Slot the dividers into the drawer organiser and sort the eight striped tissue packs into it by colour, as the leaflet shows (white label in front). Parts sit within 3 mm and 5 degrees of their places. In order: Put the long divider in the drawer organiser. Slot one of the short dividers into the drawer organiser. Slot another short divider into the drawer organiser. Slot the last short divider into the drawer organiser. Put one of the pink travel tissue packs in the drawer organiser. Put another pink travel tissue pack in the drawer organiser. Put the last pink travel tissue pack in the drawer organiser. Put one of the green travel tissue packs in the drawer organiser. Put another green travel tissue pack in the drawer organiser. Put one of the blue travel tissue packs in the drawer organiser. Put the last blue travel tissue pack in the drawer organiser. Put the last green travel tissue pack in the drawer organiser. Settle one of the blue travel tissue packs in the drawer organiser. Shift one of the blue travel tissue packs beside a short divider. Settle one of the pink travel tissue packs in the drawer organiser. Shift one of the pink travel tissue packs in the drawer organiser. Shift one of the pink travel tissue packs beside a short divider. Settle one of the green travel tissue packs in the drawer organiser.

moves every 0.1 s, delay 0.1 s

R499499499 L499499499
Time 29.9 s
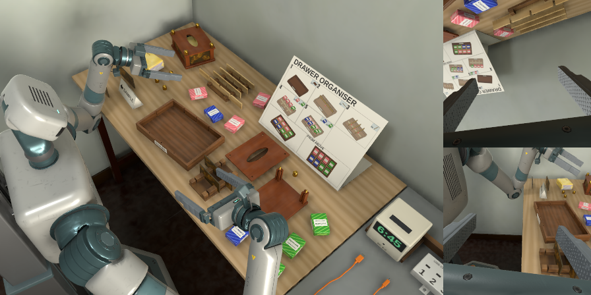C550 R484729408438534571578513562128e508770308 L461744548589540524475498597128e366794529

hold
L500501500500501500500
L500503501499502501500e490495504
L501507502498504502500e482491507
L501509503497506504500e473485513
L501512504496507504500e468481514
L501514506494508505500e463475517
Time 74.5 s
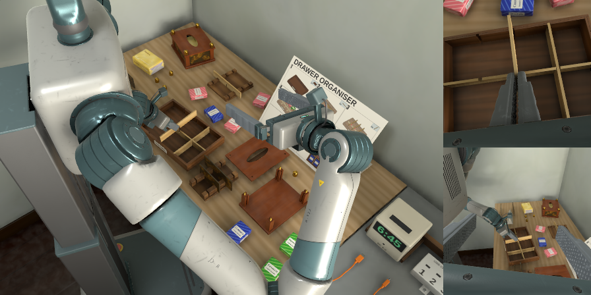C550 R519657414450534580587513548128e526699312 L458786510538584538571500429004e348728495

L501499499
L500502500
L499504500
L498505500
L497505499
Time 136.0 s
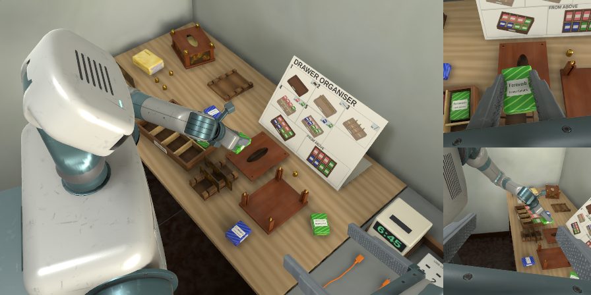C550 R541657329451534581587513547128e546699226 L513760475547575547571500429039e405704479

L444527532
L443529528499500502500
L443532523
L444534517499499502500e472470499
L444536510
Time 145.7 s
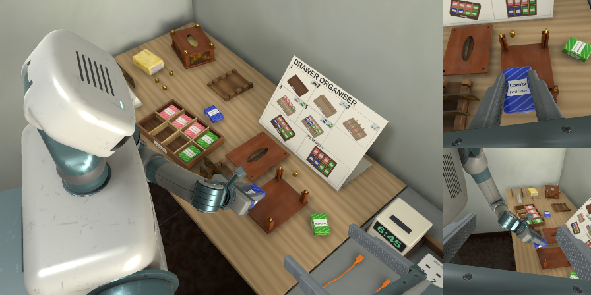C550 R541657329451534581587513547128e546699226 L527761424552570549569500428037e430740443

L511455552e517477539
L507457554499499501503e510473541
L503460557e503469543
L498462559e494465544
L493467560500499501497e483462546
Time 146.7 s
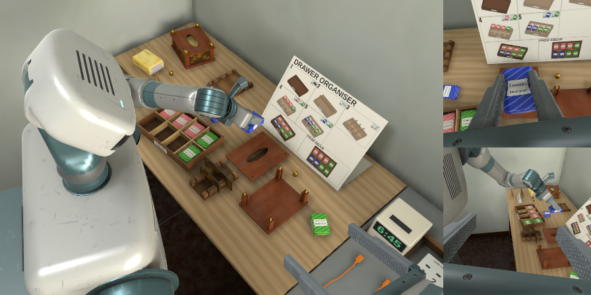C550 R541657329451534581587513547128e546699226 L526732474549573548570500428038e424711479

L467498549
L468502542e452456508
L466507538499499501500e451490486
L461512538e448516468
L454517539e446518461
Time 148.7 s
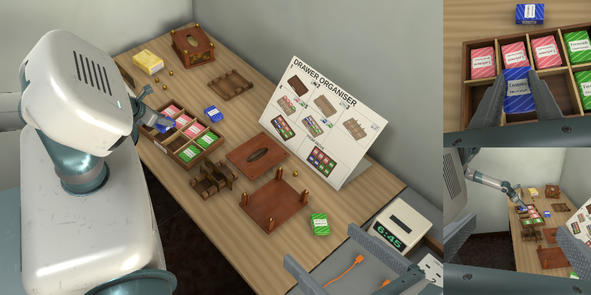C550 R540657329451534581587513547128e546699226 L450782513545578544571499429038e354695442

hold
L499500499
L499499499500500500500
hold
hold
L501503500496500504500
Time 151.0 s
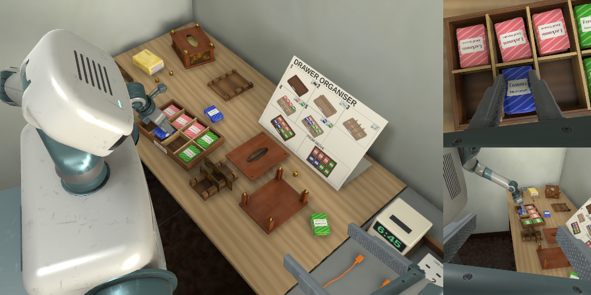C550 R540657329451534581587513547128e546699226 L450791513529591529571500429038e364689460

L500499499500500500516
hold
hold
hold
L499498500
L500491500500499500500
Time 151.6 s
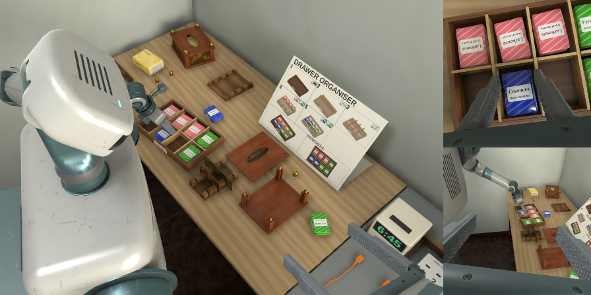C550 R541657329451534581587513547128e546699226 L450791513528592528571500429054e364689460

L502483501501497500503e497501495
L507478505503492500500e500513490
L513479509505486499500
L519483513507482499500
L522487515508479499504
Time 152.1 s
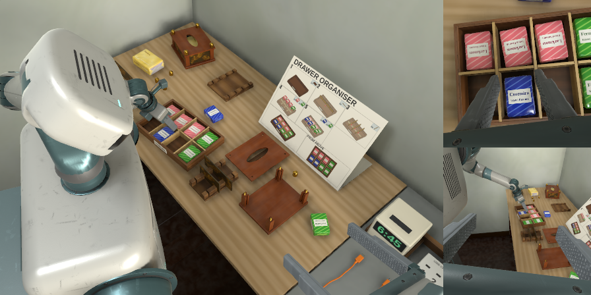C550 R540657329451534581587513547128e546699226 L452785515526591533576502435057e363692458

L525490517508479499500
L525492517508478499503
L525494517508478499500
L525496517508478500500
L525498516508479500500
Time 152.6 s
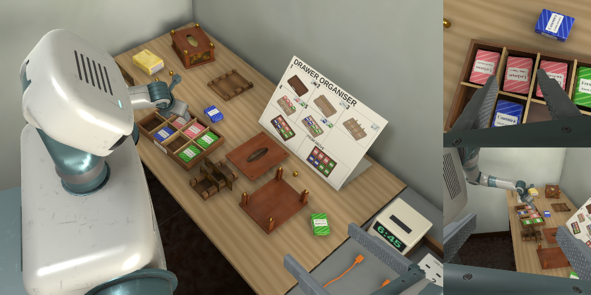C550 R541657329451534581587513547128e546699226 L463781522514586550593506463064e376711454

L525498516508479500504
L525500515508479499500e553532499
L524501515509479499503e555529499
L524503515509479499500e557526498
L524503515508479499500e560524498
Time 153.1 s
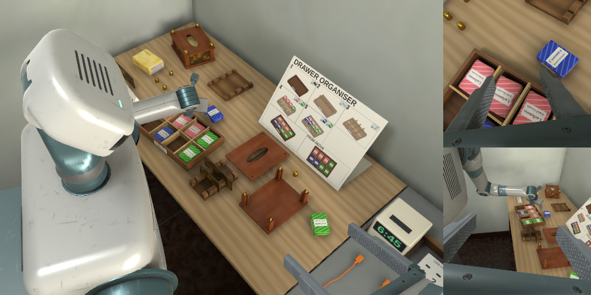C550 R541657329451534581587513547128e546699226 L474781529497579561600508495071e398726453

L524504514508478499500e562521497
L524506514508479499500
L523508513508479499500
L522510512508479499500
L520511511508479500500
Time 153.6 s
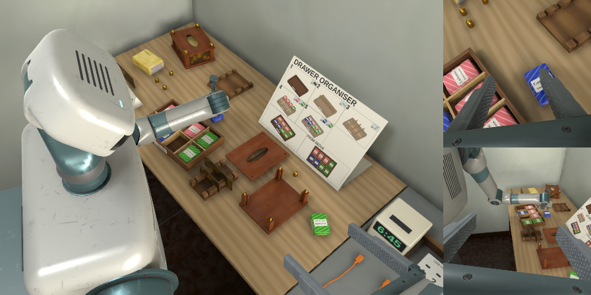C550 R541657329451534581587513547128e546699226 L485784535477572566596505528071e424735452

L519512509508481500500
L515512507506484500500
L509510504505488499500
L504506502
hold
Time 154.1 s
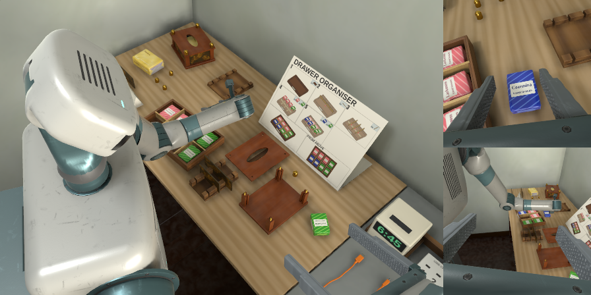C550 R541657329451534581587513547128e546699226 L493790540458565564584500554071e450736450

hold
hold
hold
L498506502500499500500
L497513505
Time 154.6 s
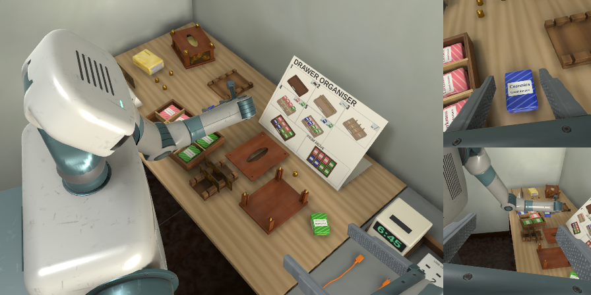C550 R540657329451534581587513547128e546699226 L493790540458564564584500555071e450736450

L497517505
L497516503
L499510500
hold
L500500499
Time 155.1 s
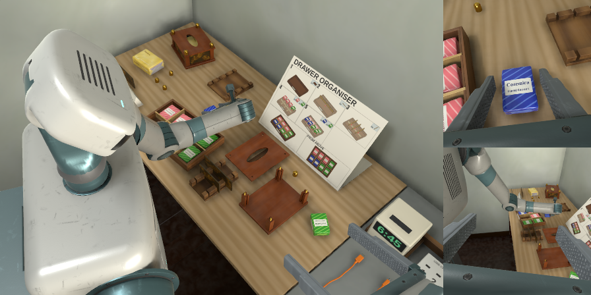C550 R541657329451534581587513547128e546699226 L492796541457564564583500556071e452735450

hold
L499499500500500500469
hold
hold
L499499500500500500497
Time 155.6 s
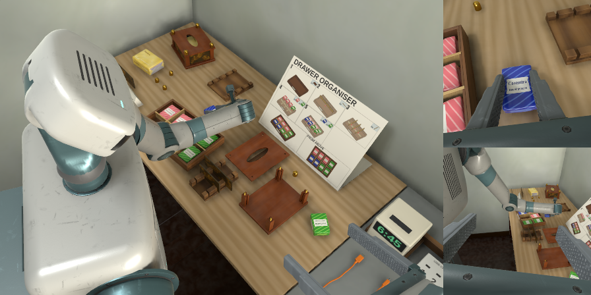C550 R541657329451534581587513547128e546699226 L492796541458564564583500556040e452735450

hold
hold
L499494500
L498484501500501500500
L497469505499505500500
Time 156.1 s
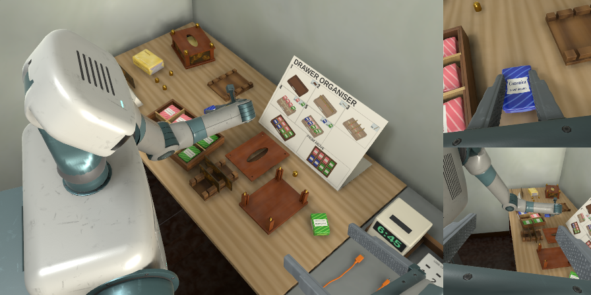C550 R541657329451534581587513547128e546699226 L492796541457564564583500556038e452735450

L494456510499510500500e470495514
L491445515498514500500e460491519
L489440517498517500500e455487523
L488437518498518500500e455484524
L486437518498518500500e455480525
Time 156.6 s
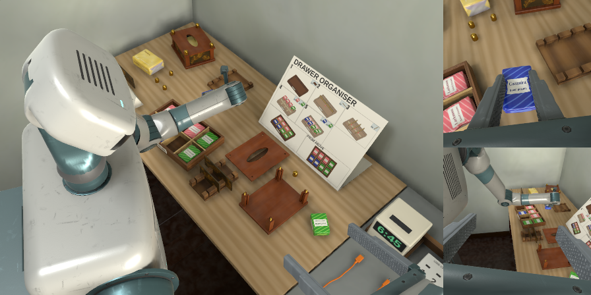C550 R540657329451534581587513547128e546699226 L490775547469566569592501540038e439733456

L483437518498518501500e455476525
L480438517498518501500e453473525
L475440516498518500500e450471523
L471442515498518500500e448469519
L464448512498518500500e444469512
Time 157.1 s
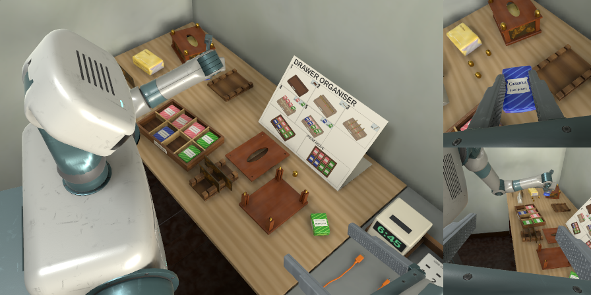C550 R541657329451534581587514547128e546699226 L481749554489568572599502514038e418723466

L457455508498518500500e440470502
L450470502498518500500
L444486495499518500500
L443506488499518500500
L446522481499518501500
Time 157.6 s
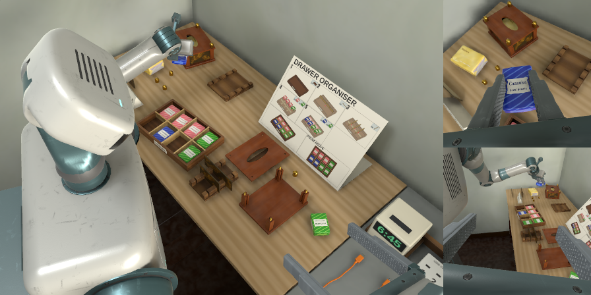C550 R540657329451534581587513547128e546699226 L462735556509570570599502486038e391712465

L453534477499517501500
L460542473499517500500
L467548470498517500500e457490456
L472551468498518500500
L477553466498518500500
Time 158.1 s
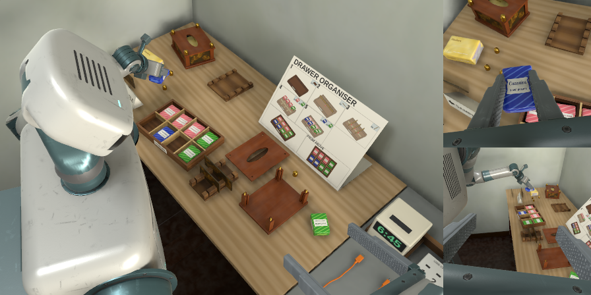C550 R541657329451534581587513547128e546699226 L444752546526572564592502460038e367710445

L481555464498518500500
L486554463498518500500
L490553463498518500500
L493547467498516500500
L495538473498512500500
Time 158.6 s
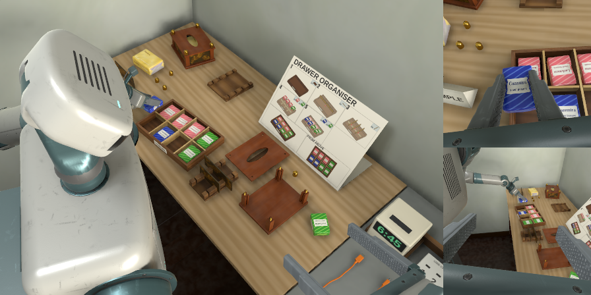C550 R541657329451534581587513547128e546699226 L437776531542574552577501437038e355703434

L497525481499508500500
hold
hold
hold
hold
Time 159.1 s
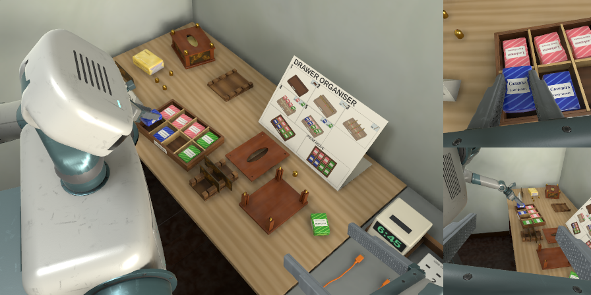C550 R541657329451534581587513547128e546699226 L436784525547575548571500430038e353698435

L500503499495500504500
L501507500490501508500
L503512501487501511500
L502515502487500512500
L502515501489500511500
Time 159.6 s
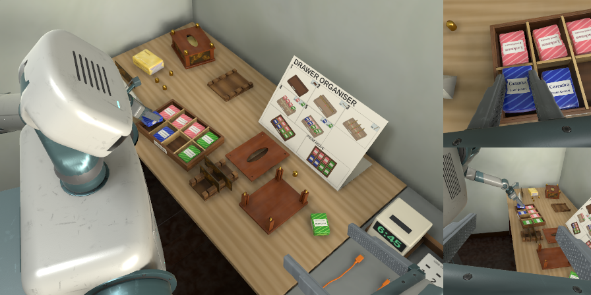C550 R541657329451534581587513547128e546699226 L437788525538584537571499429038e356695445

L501511501492500508500
L500507500
L499502499498500502500
hold
hold
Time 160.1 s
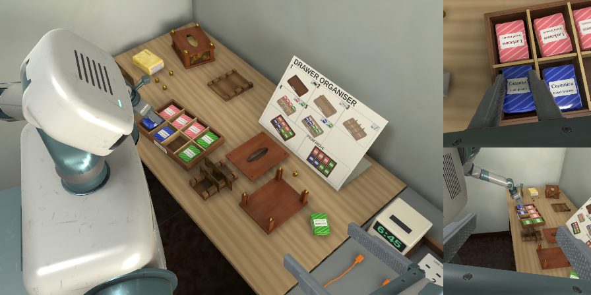C550 R541657329451534581587513547128e546699226 L437791526532590531571499429038e360694452

hold
hold
hold
L499499500500500500516
hold
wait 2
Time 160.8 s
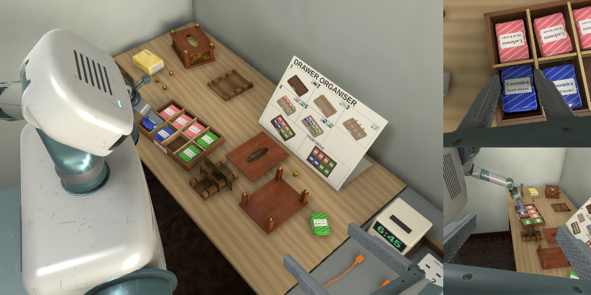C550 R541657329451534581587513547128e546699226 L437791526532590531571499429054e360694452

hold
L502493499500501500500
L507485499500502499500e499498500
L521478500500507499500e503496508
L539476500500513498503
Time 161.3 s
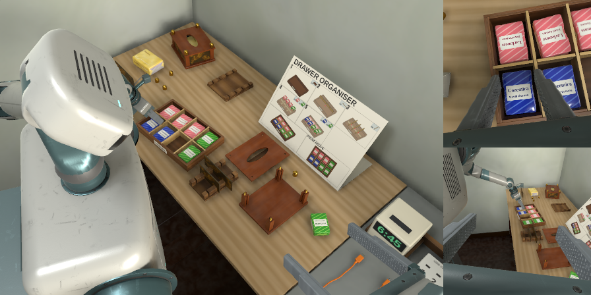C550 R541657329451534581587513547128e546699226 L438790526532590530570499429054e360693452

L555476497500518498500
L562476491499521498500
L564475485499522498500
L563475480499522497503
L562475475499522497500
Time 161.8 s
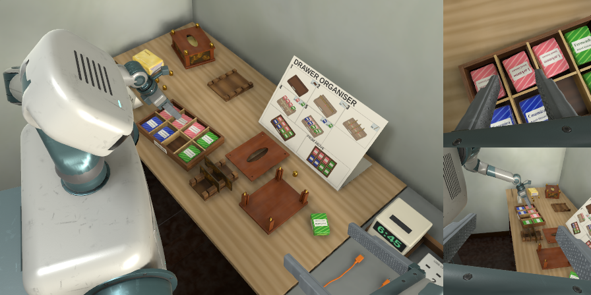C550 R541657329451534581587514547128e546699226 L463779523542589519547497412060e369688467

L562476472499522497500
L561476470499522497500
L560477468499523497503
L559478466499523497500
L558479464499522498500
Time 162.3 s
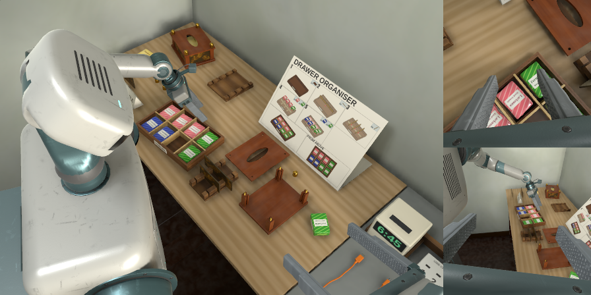C550 R540657329451534581587513547128e546699226 L487770512548587505519495402063e379684478

L557480462499522498500
L556480461499522497500e547486529
L553482462499521497500e546492524
L548485464499520497503e541510513
L545487465499519498504e538535500
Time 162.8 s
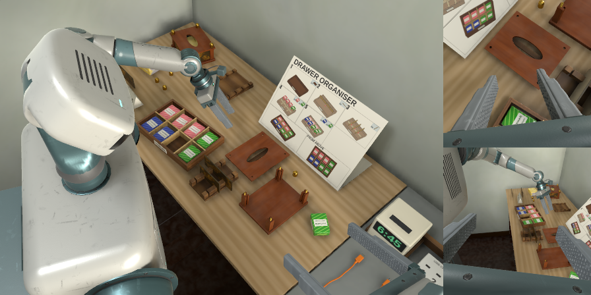C550 R541657329451534581587513547128e546699226 L514761494550586486483494402063e401679491

L548488461498520497500e542549492
L551488457498521497500e551548492
L553489454499522497500e557541493
L553491453499522497503
L552493452499522497500
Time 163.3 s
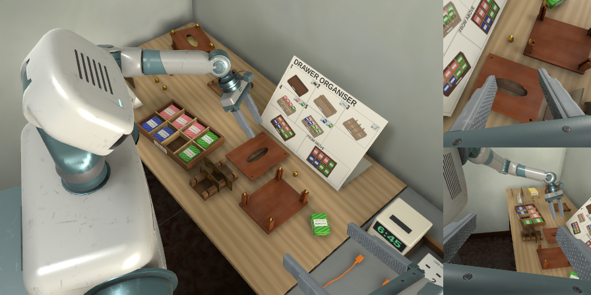C550 R540657329451534581587513547128e546699226 L533757479546584471457493410067e417694489

L550496452499522497500
L549498451500522497500
L547501450500521497500
L546505448499521497500
L544510448499521498500
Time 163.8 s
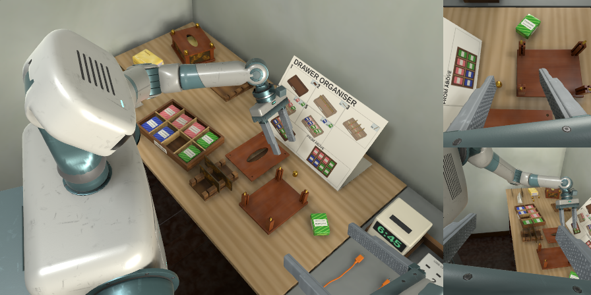C550 R541657329451534581587513547128e546699226 L557756456536582455427494432070e450708481

L541515447499522498500
L538519448500522497500
L534525448500522497500
L530531449500521497500
L524537450500521497500
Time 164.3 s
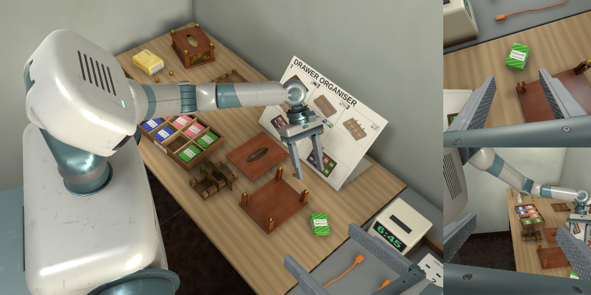C550 R541657329451534581587513547128e546699226 L573763436523580445410496457070e472713471

L519542453500521497500
L513546457500521497500
L508546462500519498500
L503540470500516498500
L500529480500511498500
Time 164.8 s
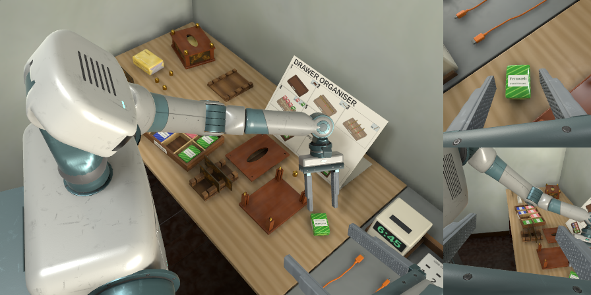C550 R541657329451534581587513547128e546699226 L581782415507579439401499487070e492716454

L499516490500506499500
hold
hold
hold
hold
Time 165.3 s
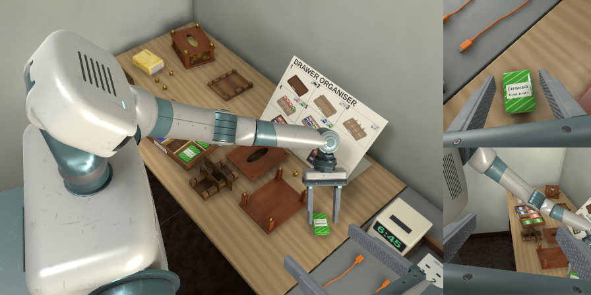C550 R541657329451534581587513547128e546699226 L581790410501578438400500498070e498717447

hold
hold
hold
L499499501
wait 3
L499506499501500499500
L499513498
L499519498
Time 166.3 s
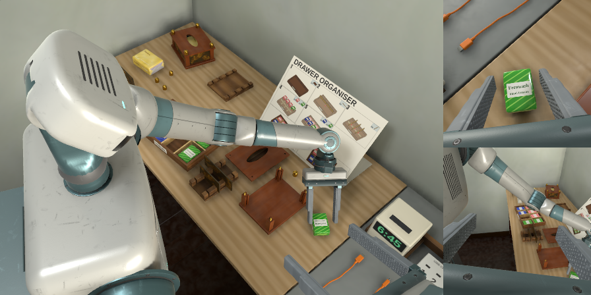C550 R541657329451534581587513547128e546699226 L582792410502579438400501498070e498717446

L499518499
L499511499
hold
hold
hold
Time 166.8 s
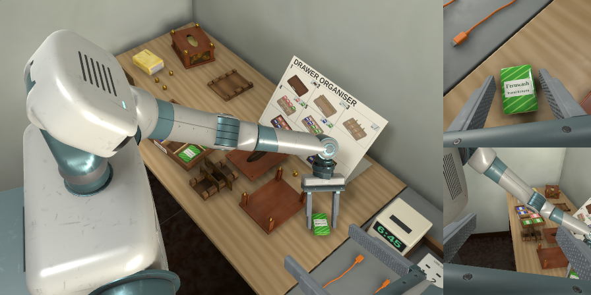C550 R541657329451534581587513547128e546699226 L582797409502579438400501498070e499717444

hold
L499499501500500500469
hold
hold
hold
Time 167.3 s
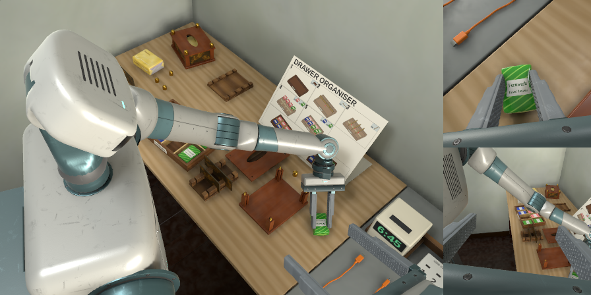C550 R541657329451534581587513547128e546699226 L582797410502579439400500498039e499717444

L498497500
L497489500500499500500
L495479499500497500500
L490468497500492500500
L483460495500487501500
L475456495500482501500
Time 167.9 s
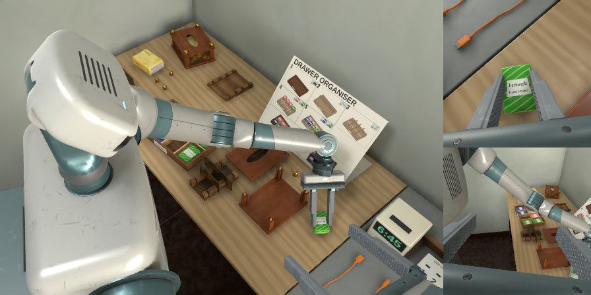C550 R541657329451534581587513547128e546699226 L580790409505579439400500492039e490720450

L469452496500479502500
L463453499499477502500
L458455502499477502500
L454460506499477502500
L451464510499477502500
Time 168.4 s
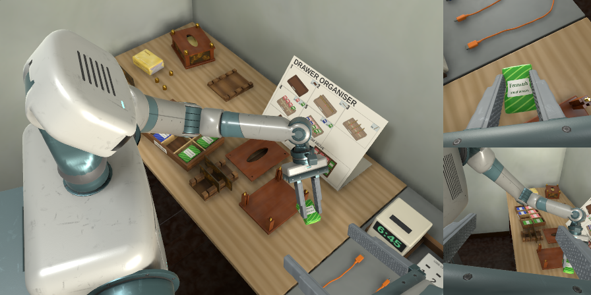C550 R541657329451534581587513547128e546699226 L566770409522580445408499461039e465723464

L449470514499477502500
L447475517499477502500
L446480521500477502500
L445485524500477502500
L445490527500477502500
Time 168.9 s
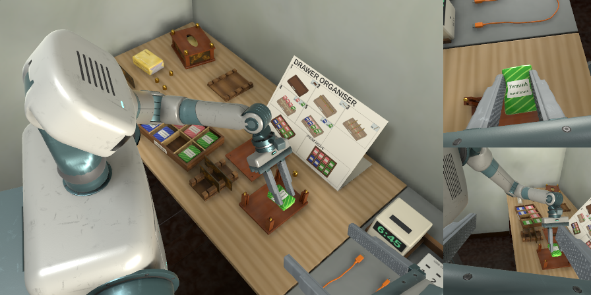C550 R541657329451534581587513547128e546699226 L544759416538581456427497431039e436718474

L445494528500477502500e429480509
L445498530500477502500
L446501532500477502500
L447504534501477502500
L448507536501476502500e432475490
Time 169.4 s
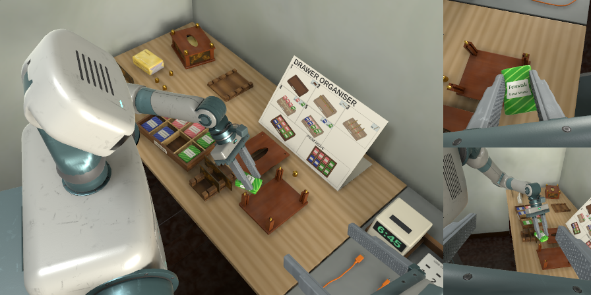C550 R541657329451534581587513547128e546699226 L523757428548582470453495412039e411710477

L448509537501476502500e434479481
L448511538501476502500e436483473
L449513539501477502500e440487468
L451515540501477502500e444491462
L452517542502476502500e450494459
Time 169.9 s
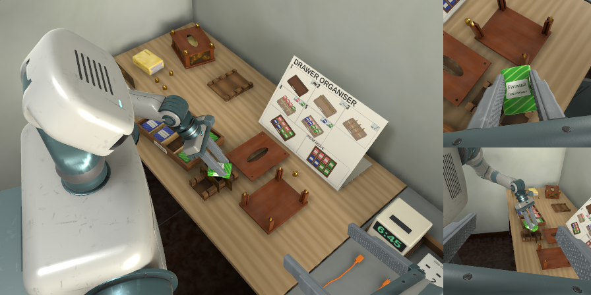C550 R540657329451534581587513547128e546699226 L499762446554584490489495401039e377699466

L453518543502476502500e456497457
L454519545502476502500e462501456
L455520546501476502500e469504457
L457522547501476502500e476506460
L459523548501476502500
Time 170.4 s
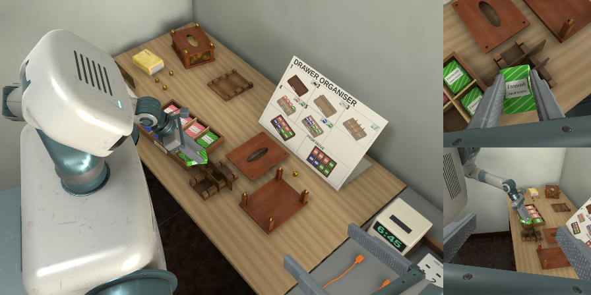C550 R541657329451534581587513547128e546699226 L480769465552585510525496403039e360698449

L461523550501476502500
L464523551501476502500
L470523552501476502500
L475522553502477502500
L482519547501480502500
